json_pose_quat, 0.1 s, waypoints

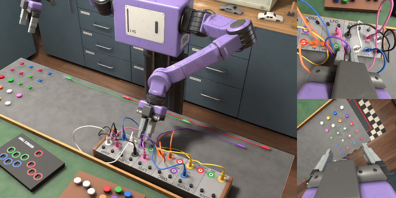R 355 -475 245, 39 -19 -90, -43 -90 0, 94. L 587 252 79, 58 -1 -82, -8 -100 -4, 20. Base. Camera 1393 691 972, -70 -37 -62, -46 89 0
{"right": {"position": [0.355, -0.475, 0.245], "rotation": [0.048, 0.951, -0.217, 0.215], "gripper": 0.094}, "left": {"position": [0.587, 0.252, 0.079], "rotation": [0.007, -0.952, 0.043, -0.302], "gripper": 0.020}, "base": [0.000, 0.000, 0.000]}

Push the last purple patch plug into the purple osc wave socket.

{"right": {"rotation": [0.043, 0.951, -0.213, 0.218]}, "left": {"position": [0.560, 0.259, 0.111], "rotation": [0.050, -0.962, 0.125, -0.239]}}
